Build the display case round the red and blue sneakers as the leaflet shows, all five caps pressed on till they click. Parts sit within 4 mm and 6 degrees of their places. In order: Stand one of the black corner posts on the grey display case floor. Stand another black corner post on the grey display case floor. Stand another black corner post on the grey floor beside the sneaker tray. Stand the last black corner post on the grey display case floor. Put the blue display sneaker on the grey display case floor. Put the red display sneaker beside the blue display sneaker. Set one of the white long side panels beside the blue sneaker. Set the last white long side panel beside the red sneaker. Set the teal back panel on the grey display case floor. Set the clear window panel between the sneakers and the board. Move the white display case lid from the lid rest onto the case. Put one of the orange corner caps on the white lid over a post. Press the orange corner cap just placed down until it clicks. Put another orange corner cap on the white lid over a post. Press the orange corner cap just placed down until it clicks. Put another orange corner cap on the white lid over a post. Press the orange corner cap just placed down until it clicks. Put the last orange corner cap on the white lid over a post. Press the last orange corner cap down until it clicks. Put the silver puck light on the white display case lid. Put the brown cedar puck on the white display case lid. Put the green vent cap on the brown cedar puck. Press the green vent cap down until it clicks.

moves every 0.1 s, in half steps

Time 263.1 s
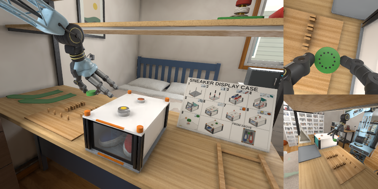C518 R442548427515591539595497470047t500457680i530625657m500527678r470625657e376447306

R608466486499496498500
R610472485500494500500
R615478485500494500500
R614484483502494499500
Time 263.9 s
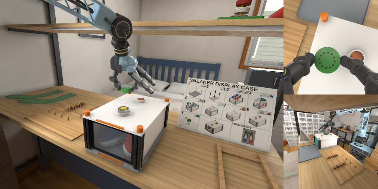C518 R488541420511591539598498478047t500457680i530625657m500527678r470625657e390450326

R590522486500496500500
R562530491
R532530495
R509522499
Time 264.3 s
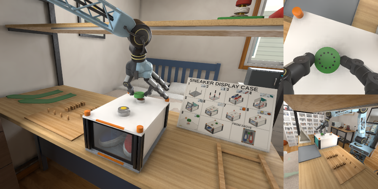C518 R502546417509592539598498480047t500457680i530625657m500527678r470625657e398454334

R498512501
hold
hold
hold
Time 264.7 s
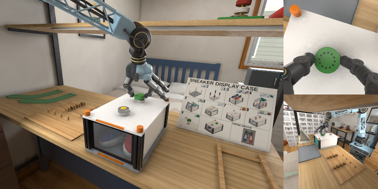C518 R501548417510591539598498480047t500457680i530625657m500527678r470625657e398454334

R508498498
R516498495
R514500496
hold
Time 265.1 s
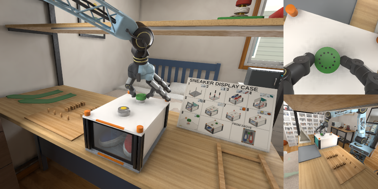C518 R504548417510592539598498480047t500457680i530625657m500527678r470625657e399454335

hold
R500502500
R502508499
R502512499
R502514499
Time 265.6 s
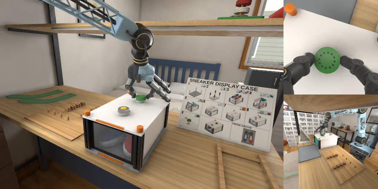C518 R504549417510592539598498480047t500456680i530625657m500527678r470625657e400455335

R500514500
R500514500
R500510500
hold
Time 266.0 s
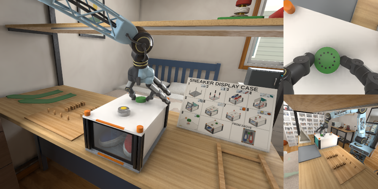C518 R504552417510591539598498480047t500456680i530625657m500527678r470625657e400455336

hold
Rt500487499m500512500
Rt500478497
Rt500477497m500513500
Rt500491498m500513500
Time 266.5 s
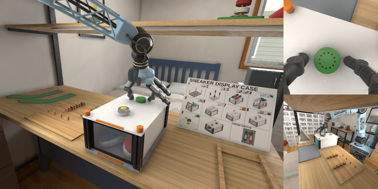C518 R504552417510592539598498480073t500441678i530625657m500537678r470625657e400455336

Rt500507499m500508500
Rt500514499
Rt500513499m500501500
Rt500509499
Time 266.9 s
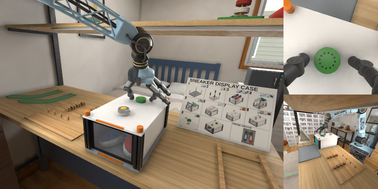C518 R504552417510591539598498480073t500448677i530625657m500545678r470625657e400455336

hold
hold
hold
R500488500
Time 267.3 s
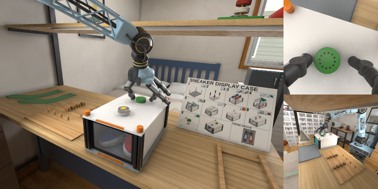C518 R504552417510591539598498480069t500452676i530625657m500545678r470625657e400455336

R500476500
R500472500
R503478501
R522488498
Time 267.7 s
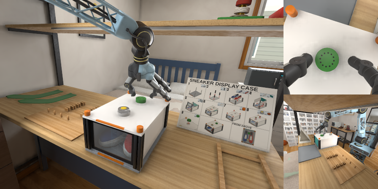C518 R504547417510591539598498480069t500452676i530625657m500545678r470625657e399454335

R542498491
R550508491
R543514493
R527520498
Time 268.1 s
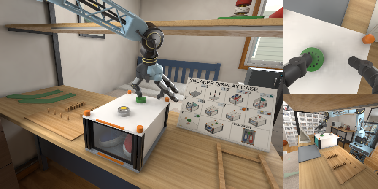C518 R512548415510592539598498480070t500452676i530625657m500545678r470625657e405457338

R512532500t500502500
R504540502t500506500
R503546505t500509500
R503548505t500511500
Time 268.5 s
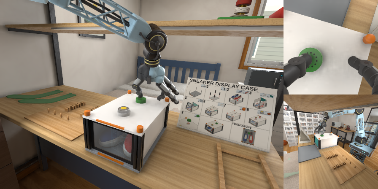C518 R513549415506591541598503480069t500452675i530625657m500545678r470625657e408458339

Rt500512501
Rt500513502
R507540503t500513503
R507528503494500485500t500513504
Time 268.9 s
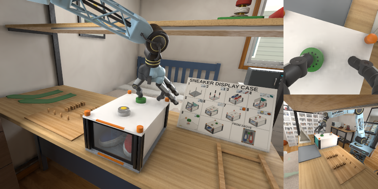C518 R513549415504591542598505481068t500454676i530625657m500545678r470625657e409459340

R505512501
R498500501t500512502
R490492503t500510499
R481492504t500507495
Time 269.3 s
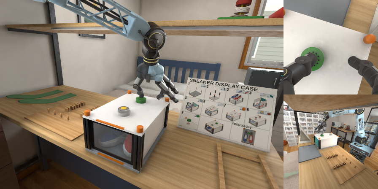C518 R512548415507592540598501481061t500460679i530625657m500545678r470625657e406458339

R474494506t500498494
R480498502t500492497
Rt500491500
R500500500
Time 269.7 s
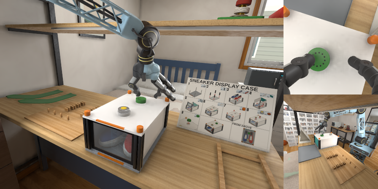C518 R509547416510592539598498480065t500456675i530625657m500545678r470625657e403456337

Rt500496501
hold
R496488498t500493501m500505500
R490468495499504498500t500490500m500509500
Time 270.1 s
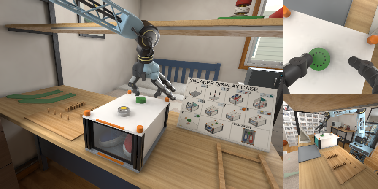C518 R508545416510592539598497480071t500452676i530625657m500547678r470625657e402456336

R476446484496508498500t500488500m500512500
R455434468495512499500t500487500m500512500
R441432452493514497500t500487500m500512500
R437436437493512497500t500487500m500512500
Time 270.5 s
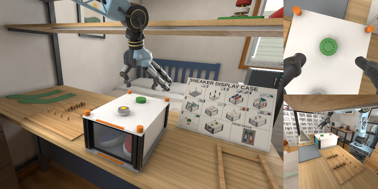C518 R499532409516592535596494472100t500438676i530625657m500561678r470625657e393451327

R442446427492506498500t500488500m500512500
R451458415t500488500m500511500
R461464407498494501500t500487500m500511500
R471470405505488504500t500488500m500511500
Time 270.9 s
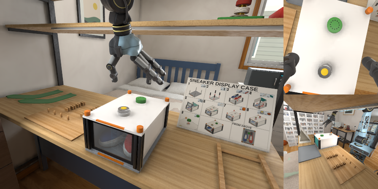C518 R490524392516593533596493472128t500424676i530625657m500575679r470625657e382447309

R483476417508484505500t500487500m500512500
R491484438509486507500t500487500m500512500
R496492463505490504500t500490500m500510500
R500498484t500494500
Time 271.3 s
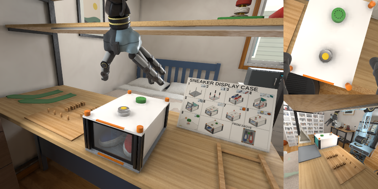C518 R488521380511591539598497480152t500410676i530625657m500590678r470625657e378447300

Rt500497500m500502500
hold
hold
hold
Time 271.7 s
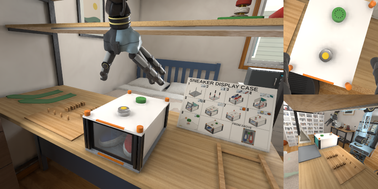C518 R488521380510592539598497480152t500407676i530625657m500591678r470625657e378447301

hold
hold
hold
hold
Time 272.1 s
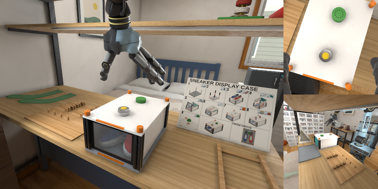C518 R488521380510592539598497480152t500407676i530625657m500591678r470625657e378447301

hold
hold
hold
hold
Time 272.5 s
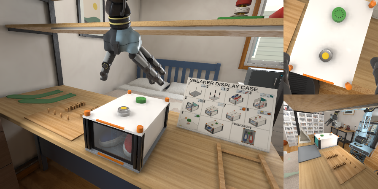C518 R488521380510592539598497480152t500407676i530625657m500591678r470625657e378447301

done
